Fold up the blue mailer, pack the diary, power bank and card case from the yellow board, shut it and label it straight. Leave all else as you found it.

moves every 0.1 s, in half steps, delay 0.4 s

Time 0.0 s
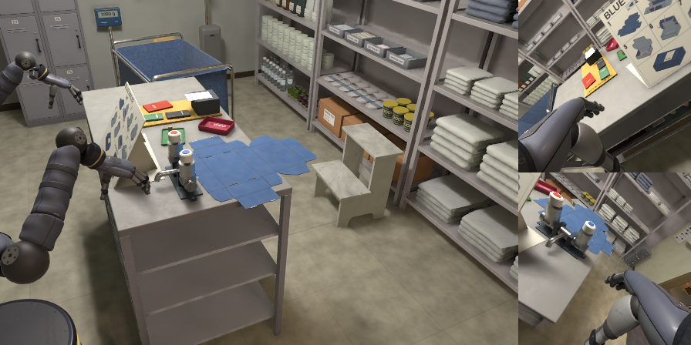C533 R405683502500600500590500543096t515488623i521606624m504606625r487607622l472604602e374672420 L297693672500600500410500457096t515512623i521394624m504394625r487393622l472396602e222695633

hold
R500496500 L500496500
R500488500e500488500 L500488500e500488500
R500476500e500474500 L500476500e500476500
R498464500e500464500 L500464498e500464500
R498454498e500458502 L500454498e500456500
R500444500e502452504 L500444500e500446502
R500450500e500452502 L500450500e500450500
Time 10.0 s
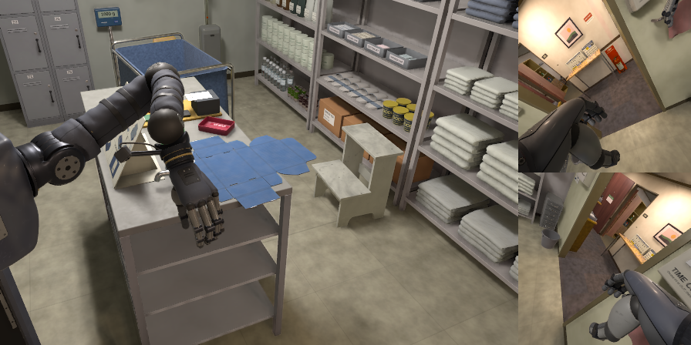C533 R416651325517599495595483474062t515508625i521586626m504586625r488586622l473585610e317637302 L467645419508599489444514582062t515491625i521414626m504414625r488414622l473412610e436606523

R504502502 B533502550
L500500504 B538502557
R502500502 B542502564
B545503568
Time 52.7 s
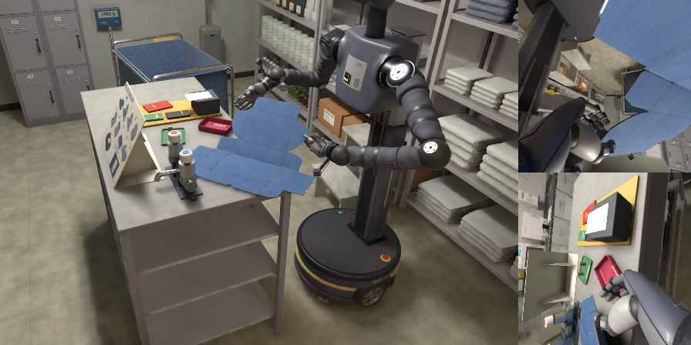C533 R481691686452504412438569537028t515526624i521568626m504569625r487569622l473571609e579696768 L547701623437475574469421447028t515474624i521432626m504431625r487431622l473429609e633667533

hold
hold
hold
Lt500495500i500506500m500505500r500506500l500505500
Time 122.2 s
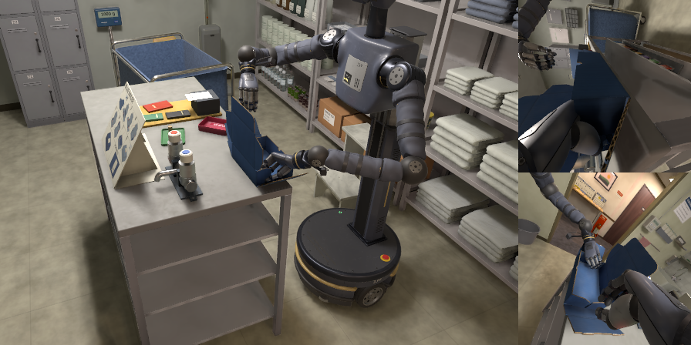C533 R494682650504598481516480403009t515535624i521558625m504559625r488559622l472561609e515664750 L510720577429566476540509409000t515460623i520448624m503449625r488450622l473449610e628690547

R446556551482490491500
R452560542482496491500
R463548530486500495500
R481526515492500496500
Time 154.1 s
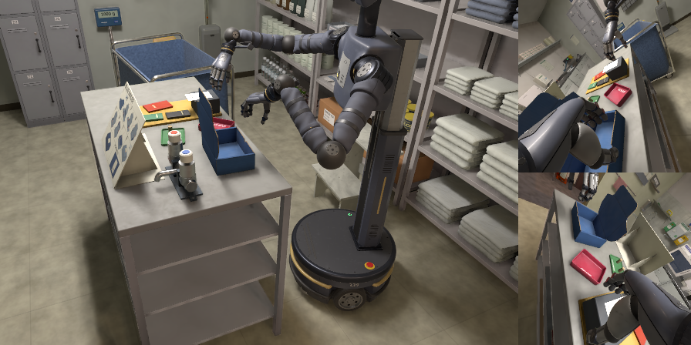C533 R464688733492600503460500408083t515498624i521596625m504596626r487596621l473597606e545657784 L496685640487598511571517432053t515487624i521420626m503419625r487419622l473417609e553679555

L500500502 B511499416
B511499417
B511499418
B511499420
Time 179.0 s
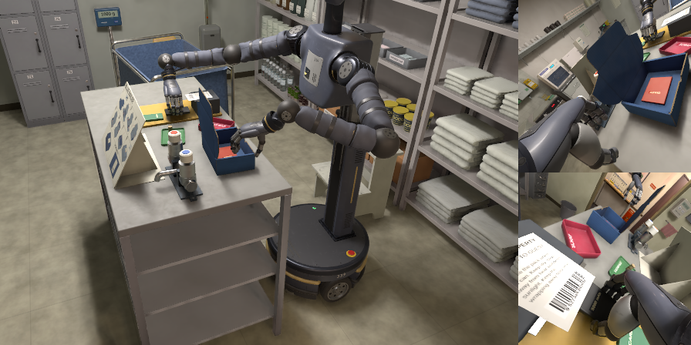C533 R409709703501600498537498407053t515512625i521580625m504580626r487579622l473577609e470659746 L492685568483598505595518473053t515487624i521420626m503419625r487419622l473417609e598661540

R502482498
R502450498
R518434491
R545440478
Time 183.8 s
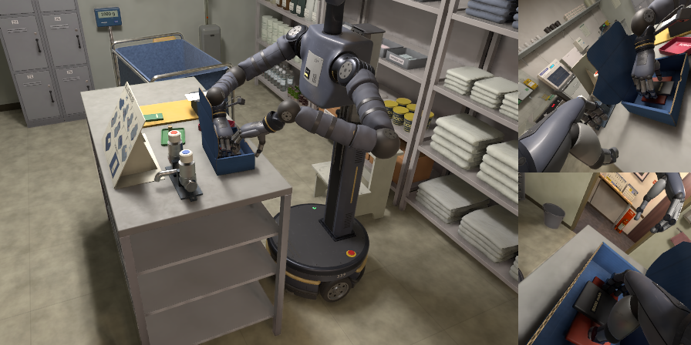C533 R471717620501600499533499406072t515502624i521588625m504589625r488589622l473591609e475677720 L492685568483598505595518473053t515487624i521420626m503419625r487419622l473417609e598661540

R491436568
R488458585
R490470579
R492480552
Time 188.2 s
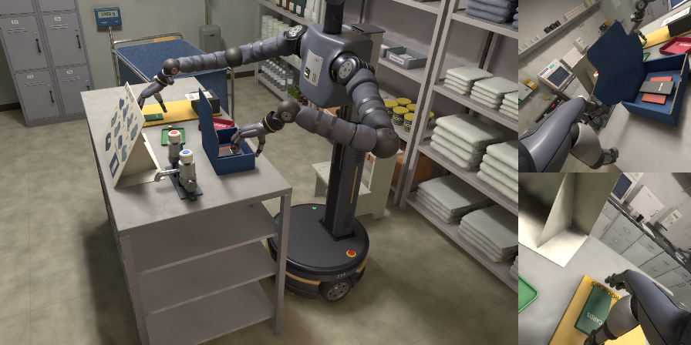C533 R381712697499600499404499471096t515488623i522606624m504606626r488607622l472604602e473665748 L492685568483598505595518473053t515487624i521420626m503419625r487419622l473417609e598661541

R500524502
R500530502
R500524500
R500514500
hold
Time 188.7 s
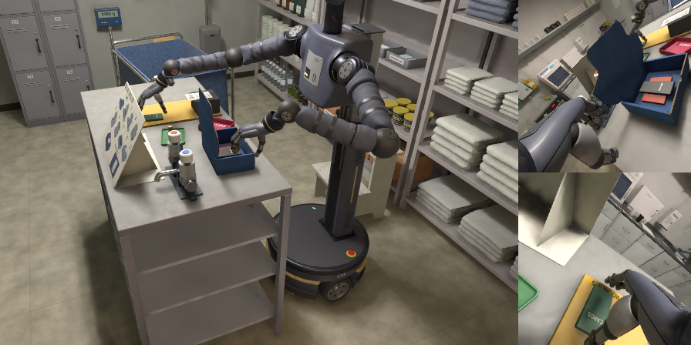C533 R381715698499600499404499471096t515488623i522606624m504606626r488607622l472604602e473665747 L492685568483598505595518473053t515487624i521420626m503419625r487419622l473417609e598661541

hold
Rt500503501i499493501m500496500r500496500l500497502
Rt500504501i499492501m500495499r500495500
R500500500i500492501m500496500l500497502
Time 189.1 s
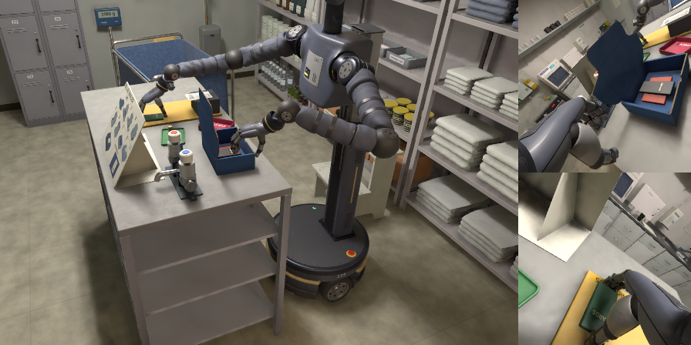C533 R381718698499600499404499470096t515488623i522606624m504606626r488607622l472604602e474667747 L492685568483598505595518473053t515487624i521420626m503419625r487419622l473417609e598661541

Rt499507501i500494500m500495500r500496500l500496502
Ri500497500m500494500r500496500
Rt500501500i500500501m500495500r500496500l500497502
Rm500495500r500496500
Rt500506501i500495500m500499500r500492500l501494502
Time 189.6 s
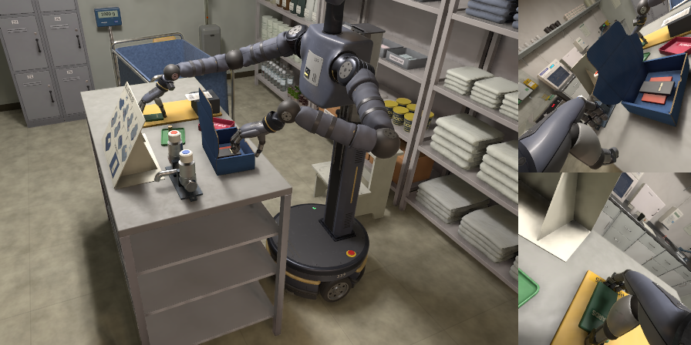C533 R381718698499600499404499471093t515492624i521597625m504601625r488602622l472601604e474667747 L492685568483598505595518473053t515487624i521420626m503419625r487419622l473417609e598661541

Rt500514502i500491500m500498500
Rt500521502i500489500m500497500r500499500
Rt499522502m500496500r500498500
R500490500t499522502i500489501m500495500
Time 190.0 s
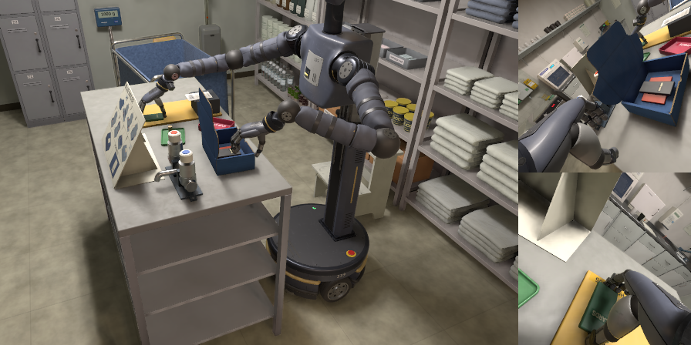C533 R381718698499600499404498471090t515492624i521597626m504597625r488597622l472595607e474667747 L492685568483598505595518473053t515487624i521420626m503419625r487419622l473417609e598661541

R500476500t499520502i500488501l499503499
R500450500
R502434500e493472514
R502450500
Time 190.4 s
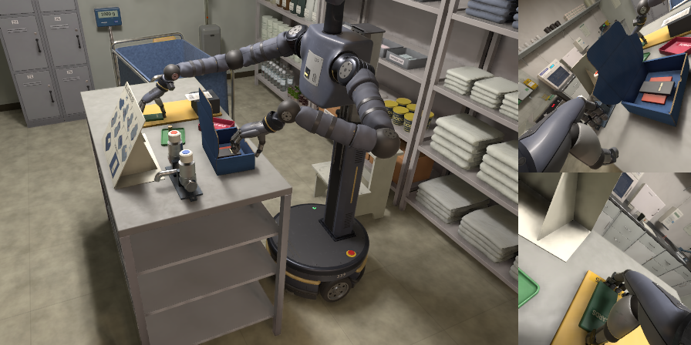C533 R381718698499600499404499470087t515495624i521597625m504597625r488597621l474589609e474667747 L492685568483598505595518473053t515487624i521420626m503419625r487419622l473417609e598661541

hold
hold
hold
hold
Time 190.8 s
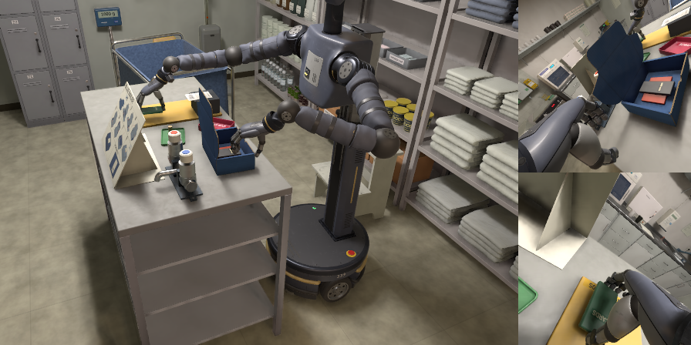C533 R381707698498600499404498471087t515495624i521596625m504597625r488597621l473590609e472662749 L492685568483598505595518473053t515487624i521420626m503419625r487419622l473417609e598661540

R502468500500498500500 L496492498500490500500
R506440500500496500500 L490484496500480500500
R526436497500488502500 L484476497500474500500
R550454494500476500500 L482474495500472500500
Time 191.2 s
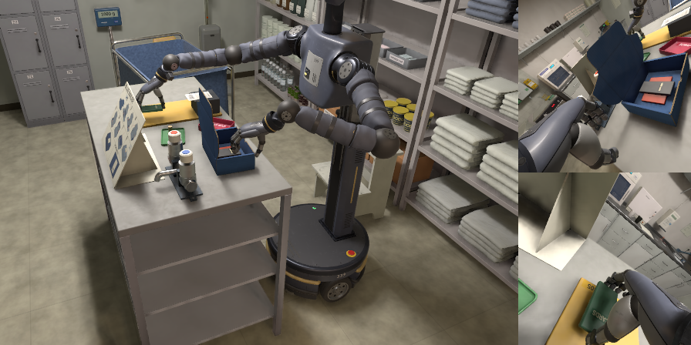C533 R381707698499600499404499471087t515495624i521596625m504597625r488597621l473590609e472662749 L492685568483598505595518473053t515487624i521420626m503419625r487419622l473417609e598661540

R570472491500468500500 L480472495498470500500
R578482488500462500500 L480472495498470500500
R582490488500460498500 L480472495500470500500
R582488488500460498500 L480472497500470500500
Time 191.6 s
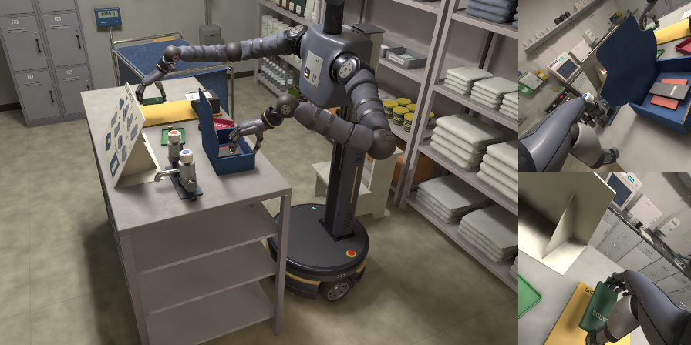C533 R387696697498600499408498462087t515495624i521596625m504597625r488597621l473591609e473659754 L489681567482598502598518490053t515487624i521420626m503419625r487419622l473417609e594663541

R583490486500460498500e524490543 L474468503498474502500
R583488486500460498500 L467464514498478506500
R584488488500460498500 L457458528496480510500
R584490488500460498500 L452454536497482512500
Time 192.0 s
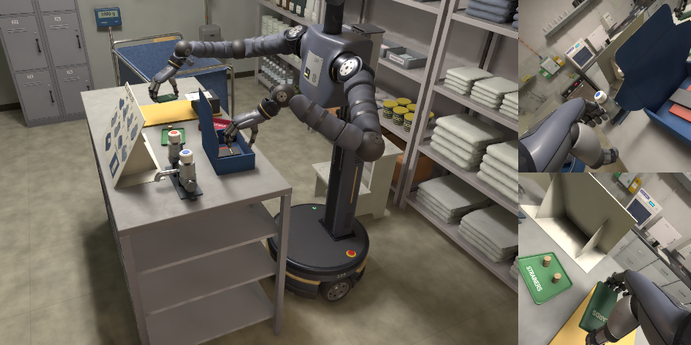C533 R403692694498600499422498437087t515495624i521596625m504597625r488597621l473591609e479659765 L484675566482598498598518512053t515487624i521420626m503419625r487419622l473417609e584665541

R582490488500460498500 L448452540497484514500
R582488488500460498500 L452456538495486514500
R581488486498460498500 L469472523496492508500
R581488484498460500500 L488488509
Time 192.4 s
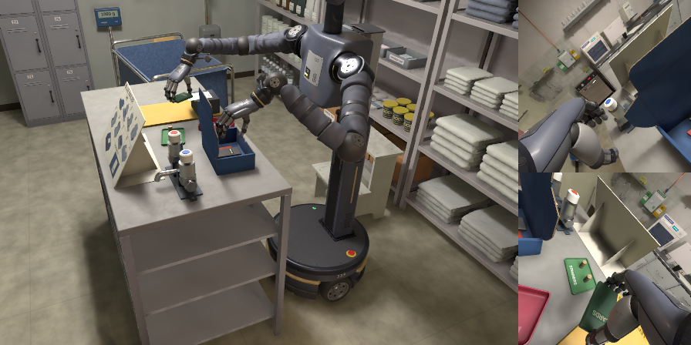C533 R421690691499600499443499418087t515495624i521596625m504597625r488597621l473591609e484657772 L475666571477597493593524527053t515487624i521420626m503419625r487419622l473417609e569667544

R581488482500462500500
R579492476500462498500t498520502i500487502r501496501 L502500500500500502500
R568498463500464498500
R560506447500466498500 L500500500
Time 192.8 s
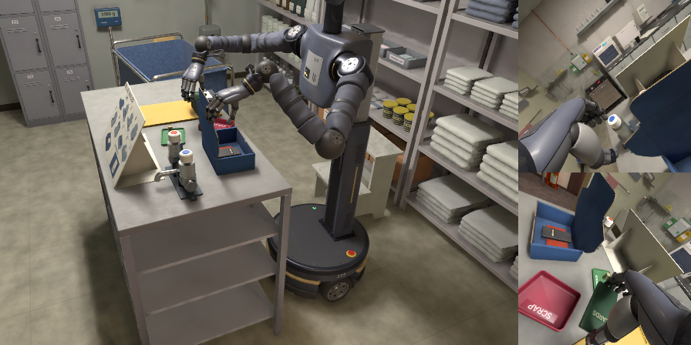C533 R438688689499600498470498405087t515495624i521596625m504597625r488597621l473591609e487656777 L468660576472595489590530532053t515487624i521420626m503419625r487419622l473417609e557667548

R549514428500468500500
R542520412500470500500t501520502i499488501r500497500e459526432
R538524402500472500500
R533524398500472498500
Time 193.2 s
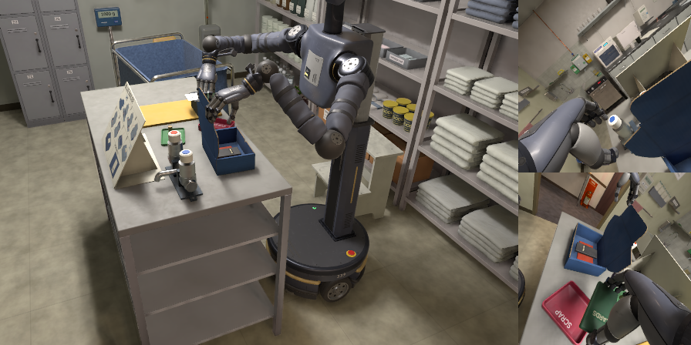C533 R453687681500600498496498400087t514494624i521596625m504597625r488597622l473591609e486658774 L468660576471595489589531532053t515487624i521420626m503419625r487419622l473417609e558667548

R533526396500472498500
R533526396500474500500
R531522396498480502500
R529516395498486502500
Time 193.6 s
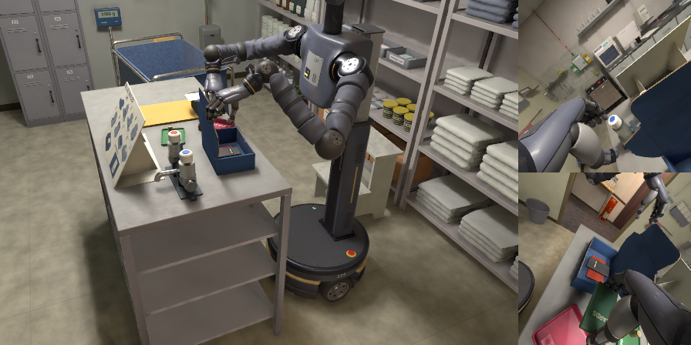C533 R462692661501600499518499402087t514494624i521596625m504597625r488597621l473591609e477664757 L468660576471595489589531532053t515487624i521420626m503419625r487419622l473417609e558667548

R527514395
R523516399500498500500
R514534421
R506558450
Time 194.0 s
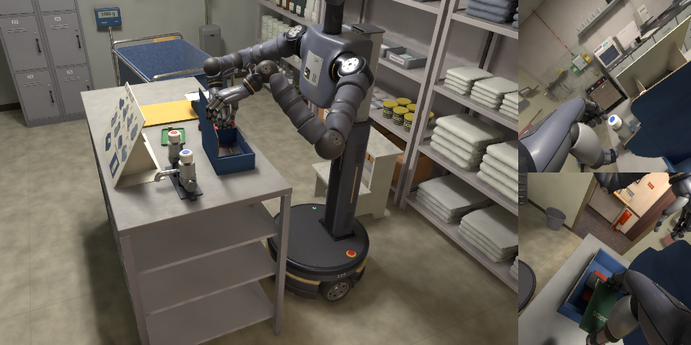C533 R468697638501600499533499406087t514494624i521596625m504597625r488597621l473591609e472669736 L468660576471595489589531532053t515487624i521420626m503419625r487419622l473417609e558667548

R499568478498500500500
R498560494e512522501
R500540502
R500522502
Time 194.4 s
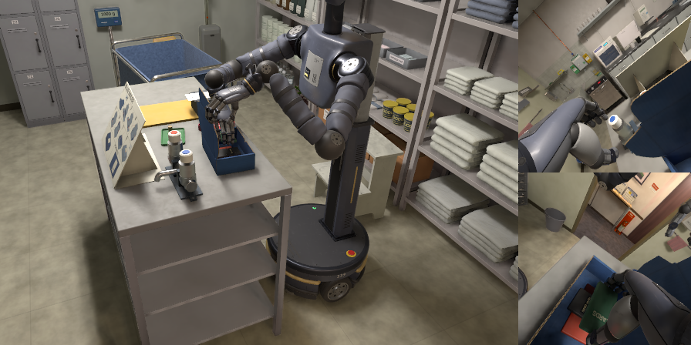C533 R471705621501600499534499406087t514494624i521596625m504597625r488597621l473591609e472672720 L468660575471595489589531532053t515487624i521420626m503419625r487419622l473417609e558667548

Rt502520502r500496501
hold
hold
Rt500520502r500498500
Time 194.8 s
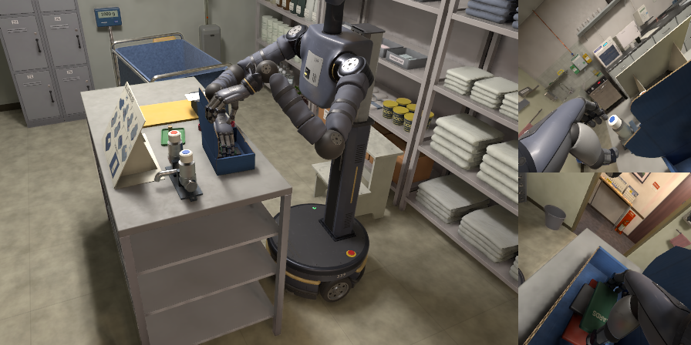C533 R471714620501600498534498406087t514494624i521596625m504597625r488597621l473591609e474676720 L468660576471595489589531532053t515487624i521420626m503419625r487419622l473417609e558667548

hold
hold
Rt500510502i500494501m500498500r500499500l500501500
Rt501500500i500499500m500499500r500500501l500501500
Rt500499500i500502500m500502500r500501500
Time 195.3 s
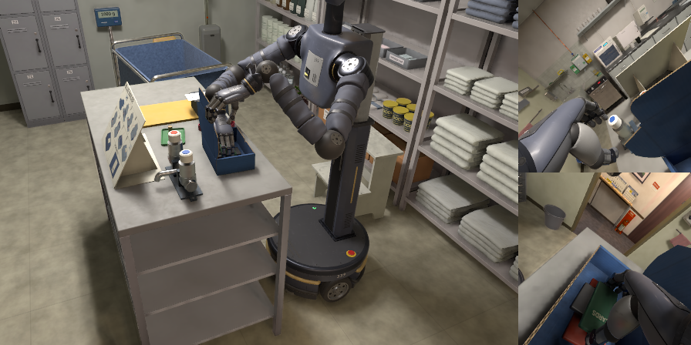C533 R471714620501600498534498406087t516494624i521596625m504597625r488597622l473591609e474676720 L468660576471595489589531532053t515487624i521420626m503419625r487419622l473417609e558667548

Rt500498500i500503500m500503500r500503500l500502499
Rt500497500i500504500m500504500r500504500l500504498
Rt500495499i500504500m500508500r500507500l499510496
Rt500497499i500505499m500506500r500506500
Rt499499500i500504499
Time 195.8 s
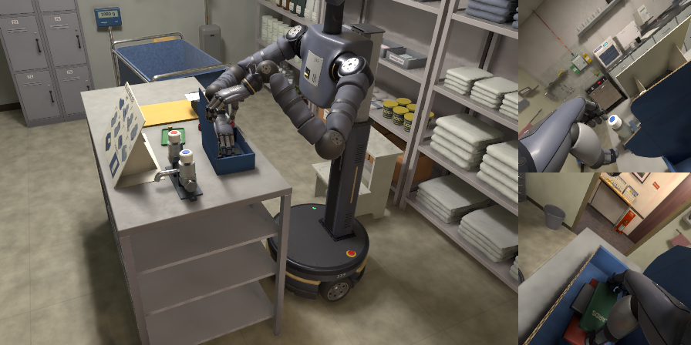C533 R471714620501600498534498406091t516492624i521598625m504598625r488598622l473591609e474676720 L468660576471595489589531532053t515487624i521420626m503419625r487419622l473417609e558667548

Rr500502500l499507496
hold
hold
hold
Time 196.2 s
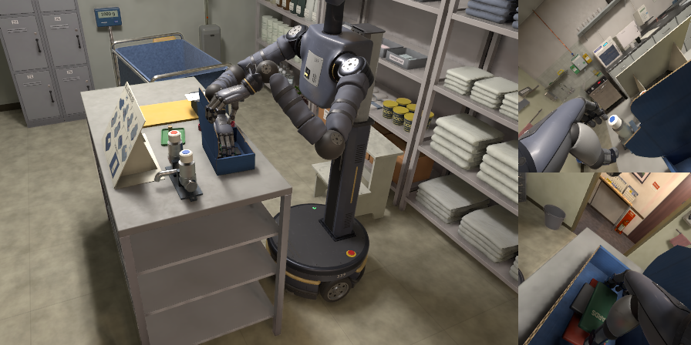C533 R471714620501600498534498406096t516488623i521603625m504605625r488605622l473598605e474676720 L468660576471595489589531532053t515487624i521420626m503419625r487419622l473417609e558667548

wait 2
R500494500
R500484500
R500474502500502500500
R502470504500504500500
R503476512502514502500
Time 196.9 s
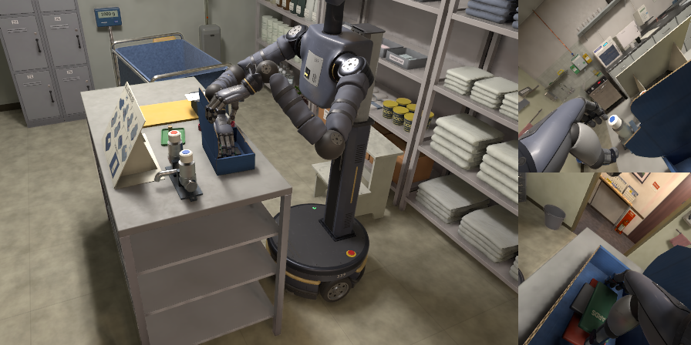C533 R471714620501600498534498406096t515488623i521605624m504605625r487606622l473601604e474676720 L468660576471595489589531532053t515487624i521420626m503419625r487419622l473417609e558667548

R507486522506526502500
R507494530508536502500
R509496532506538500500
R507496528506534500500
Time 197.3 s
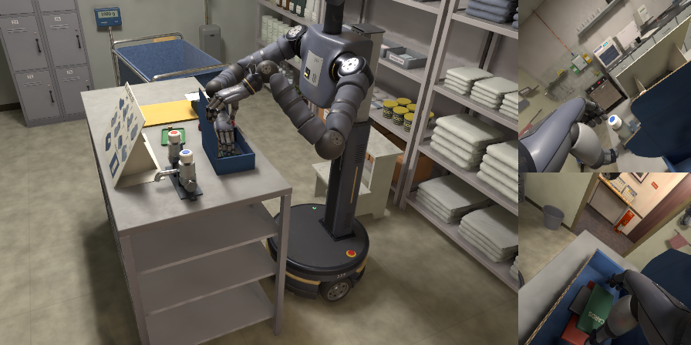C533 R471709621501600498532498405096t515488623i521605624m504605625r487606622l473601604e473674721 L468660576471595489589531532053t515487624i521420626m503419625r487419622l473417609e558667548

R505496522504526500500
R503498514504516502500
R502500506502508500500
hold
